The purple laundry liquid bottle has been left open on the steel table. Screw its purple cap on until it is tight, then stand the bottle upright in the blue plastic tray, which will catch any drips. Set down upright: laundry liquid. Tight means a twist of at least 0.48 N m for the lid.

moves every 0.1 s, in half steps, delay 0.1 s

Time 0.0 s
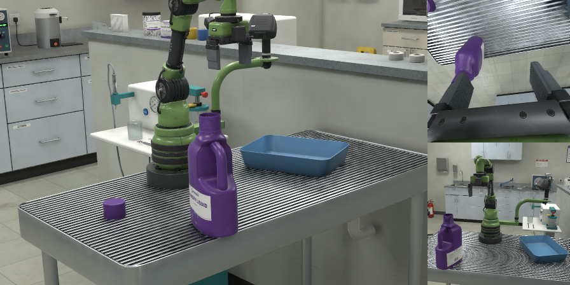C515 R509571704500600500576500565094

hold
R496504488500504500500
R488512470500508500500
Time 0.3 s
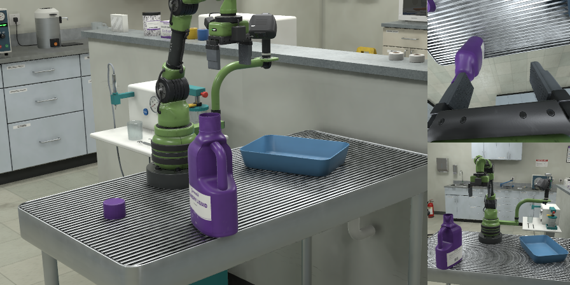C515 R509571704500600500576500564094

R479522446500516500500
R471528424500520500500
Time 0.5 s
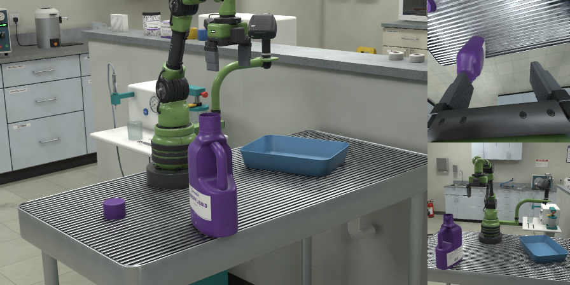C515 R508572701500600500578500562094

R467534410500526500500
R463538403500528500500
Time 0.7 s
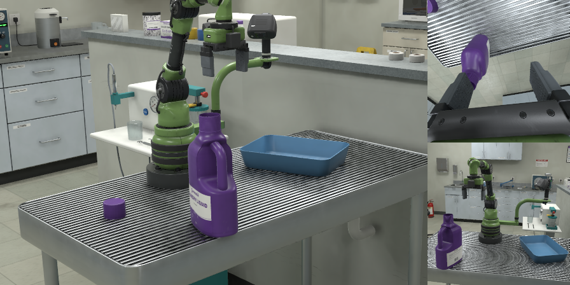C515 R505575694500600500582500557094

R463540401498530500500
R463540401498528500500
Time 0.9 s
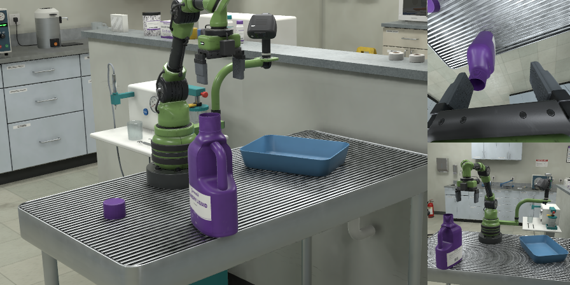C515 R502578685500600501587499549094

R465540407498526500500
R469540416500526500500
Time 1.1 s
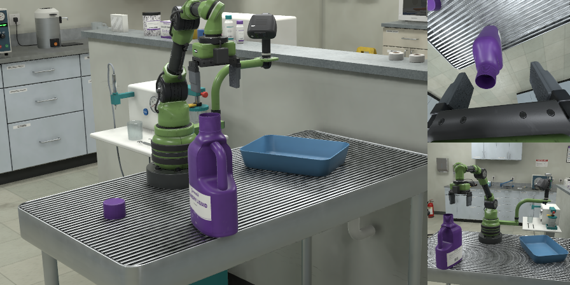C515 R498583674501600500592499540094

R477538432500522500500
R485536450498520500500
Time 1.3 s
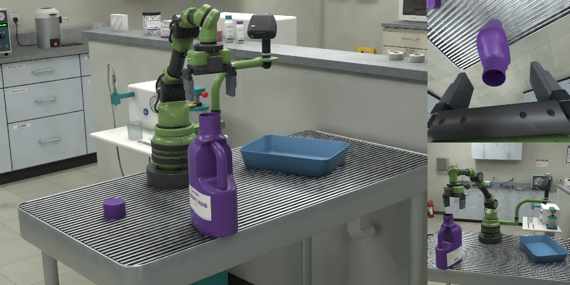C515 R495586668501600501594499533094

R494528470
R498516486498508502500
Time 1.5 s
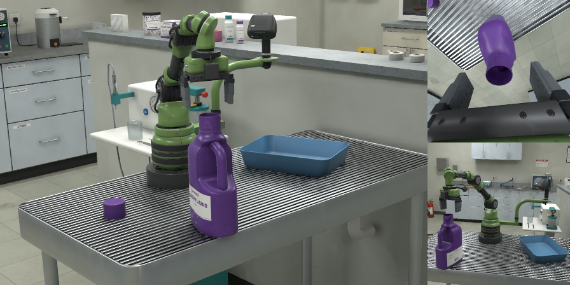C515 R495589665501600500596499528094

hold
hold
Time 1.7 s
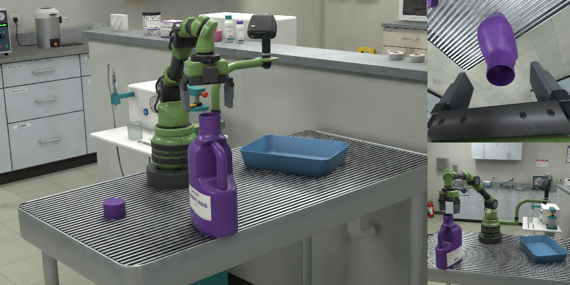C515 R495590664500600500596500527094

hold
R502520496
R506538492500498498500
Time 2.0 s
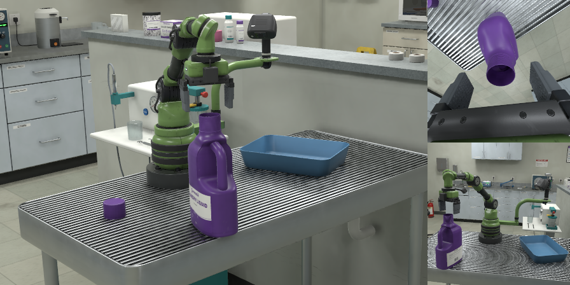C515 R495590664500600500596500527094

R506552488
R506552488
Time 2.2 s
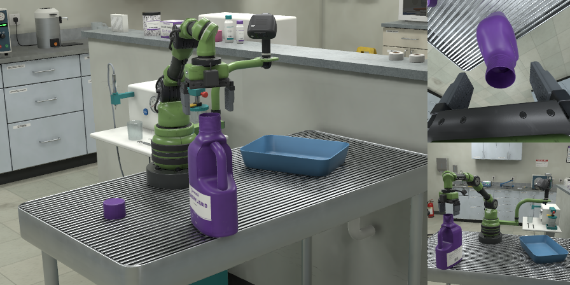C515 R495594663500600500596500528094

R504542490500500500500
R502528494
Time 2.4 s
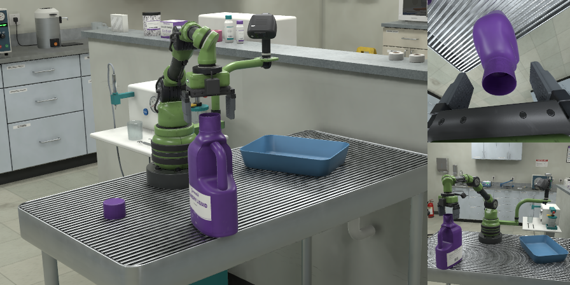C515 R495598662501600500596499528094

R502514496
hold
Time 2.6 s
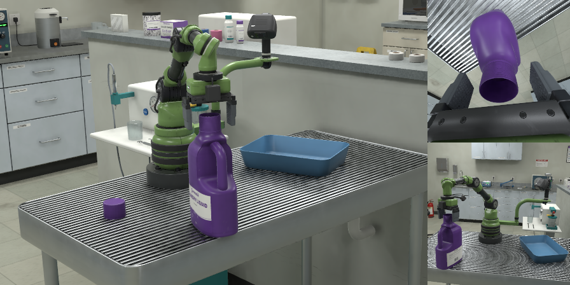C515 R496601662500600500596500528094

hold
R500500500500500500460
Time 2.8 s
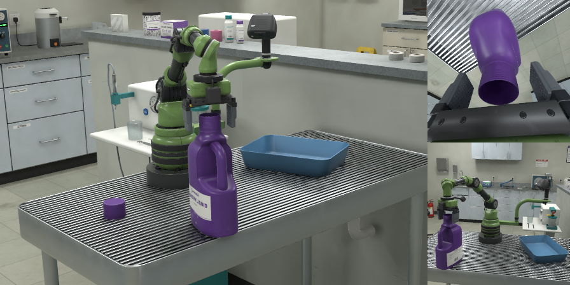C515 R496601661500600500596500528094

R500500500500500500460
R500500500500500500460
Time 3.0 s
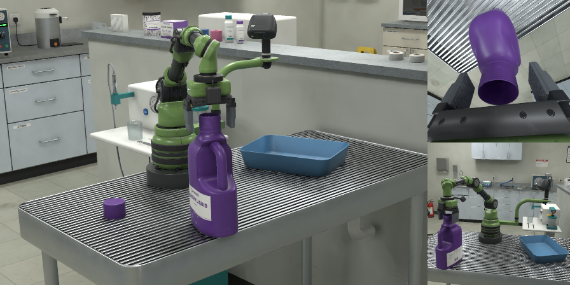C515 R496601661500600500596500528068

R500500500500500500460
R500500500500500500460
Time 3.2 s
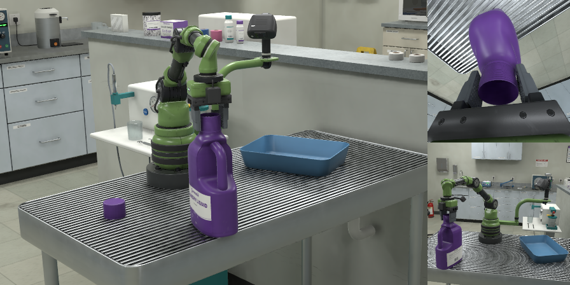C515 R496601661500600500596500528052

R500500500500500500490
R500500500500500500490
R500500500500500500490
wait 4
R498492502
R498484506
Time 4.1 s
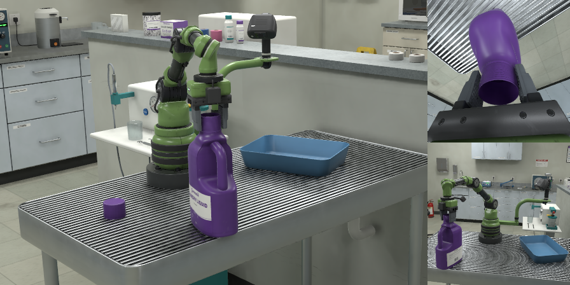C515 R496601661500600500596500528051

R494480520
R493482536
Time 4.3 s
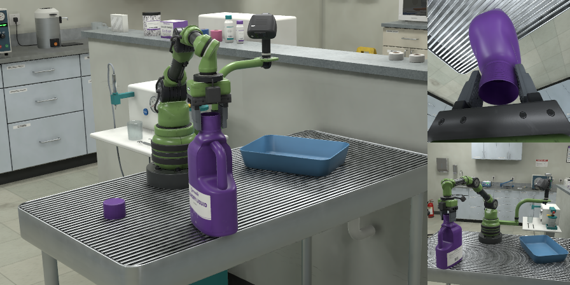C515 R496600662500600500596500528051

R491492542
R491504540
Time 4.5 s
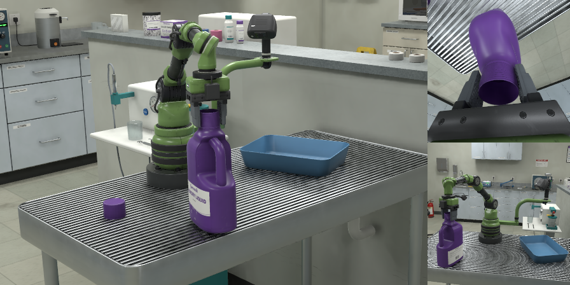C515 R495599665501600499596500528051

R494512526
R496514512
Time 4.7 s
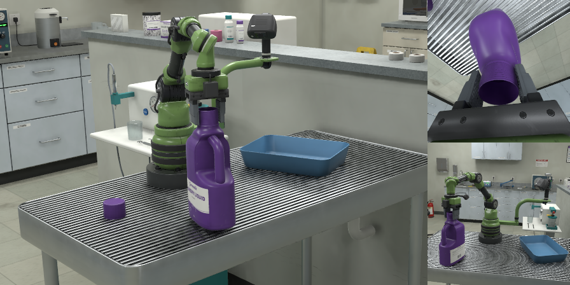C515 R494599668501600499596500528051

R498508504
hold
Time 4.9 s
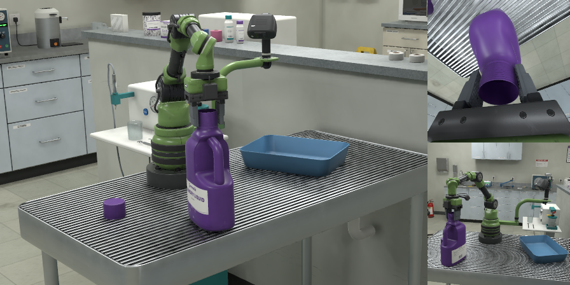C515 R494601670500600500596500528051

R500500500
hold
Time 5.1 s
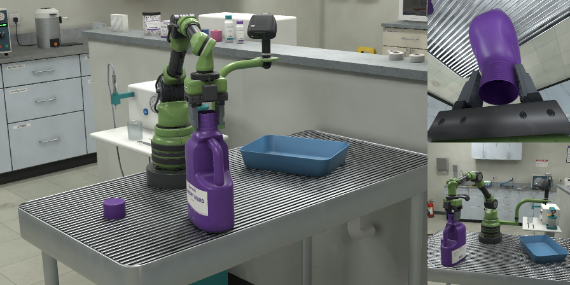C515 R494601670500600500596500528051

hold
R500502502500500500540
R500502502500500500540
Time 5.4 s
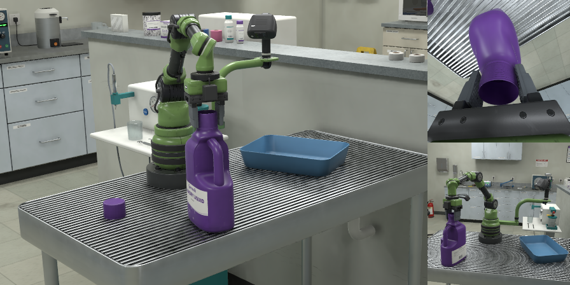C515 R494601670500600500596500528052

R500502500500500500532
hold
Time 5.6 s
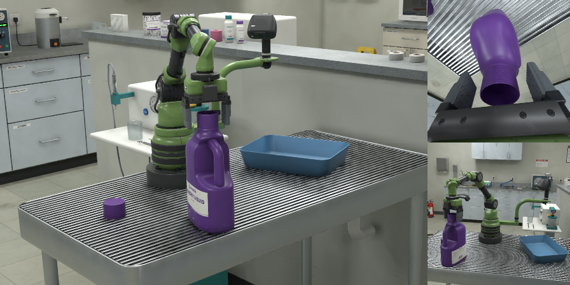C515 R494602670500600500596500528091

hold
hold
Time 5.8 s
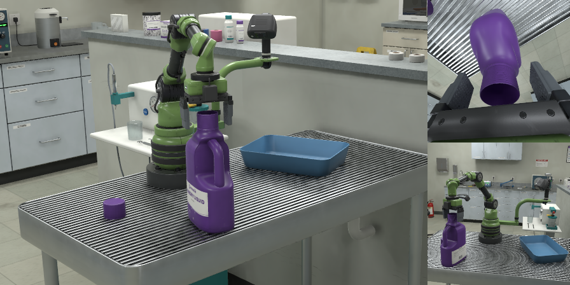C515 R494602670500600500596500528094

hold
hold
R494490516500484500500
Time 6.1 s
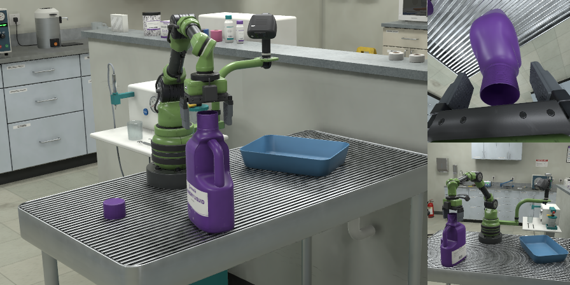C515 R494602670500600500596500528094

R484482532500470500500
R465486559500456500500
